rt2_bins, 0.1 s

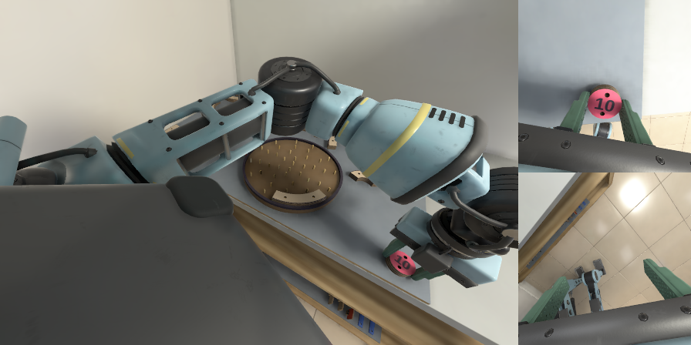R 376 -328 181, 0 0 -100, -17 -99 0, 110. L 499 -33 28, 0 -1 -100, 2 -100 1, 44. Base. Head 52 47. Camera 205 63 407, 42 54 -73, 79 -62 0

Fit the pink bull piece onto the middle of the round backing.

0 128 128 128 128 128 128 0 128 128 135 128 128 128 158 128 128 128 128 128
